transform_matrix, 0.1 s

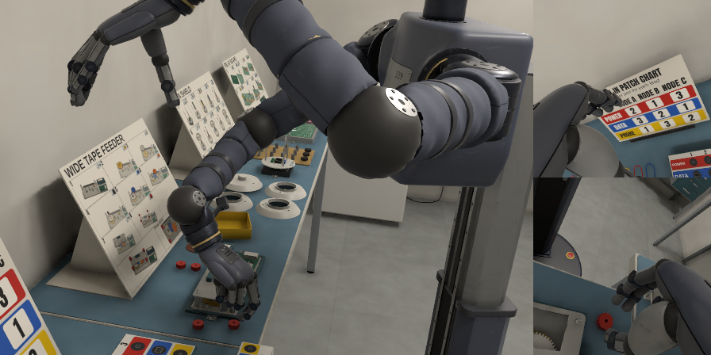R 383 41 45, 0 0 -100, -84 54 0, 28, tips 15 25 125, 24 68 125, 6 68 125, -10 40 66, -22 40 60. L 560 254 503, 0 0 -100, -100 0 0, 96, tips 15 12 123, 21 -106 124, 4 -106 125, -13 -107 122, -28 -104 102. Base. Camera 475 1068 699, -12 -93 -35, -99 10 7
right matrix: -0.539 -0.842 -0.002 0.383 -0.842 0.539 -0.004 0.041 0.004 0.000 -1.000 0.045; gripper: 0.028; thumb: 0.015 0.025 0.125; index: 0.024 0.068 0.125; middle: 0.006 0.068 0.125; ring: -0.010 0.040 0.066; little: -0.022 0.040 0.060
left matrix: 0.001 -1.000 0.000 0.560 -1.000 -0.001 0.001 0.254 -0.001 0.000 -1.000 0.503; gripper: 0.096; thumb: 0.015 0.012 0.123; index: 0.021 -0.106 0.124; middle: 0.004 -0.106 0.125; ring: -0.013 -0.107 0.122; little: -0.028 -0.104 0.102
base: 0.000 0.000 0.000

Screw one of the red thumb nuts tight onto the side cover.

right matrix: -0.421 -0.907 -0.001 0.383 -0.907 0.421 -0.004 0.041 0.004 -0.001 -1.000 0.039; gripper: 0.027; middle: 0.006 0.067 0.125; little: -0.021 0.040 0.059
left matrix: 0.000 -1.000 0.002 0.560 -1.000 0.000 0.000 0.254 0.000 -0.002 -1.000 0.503
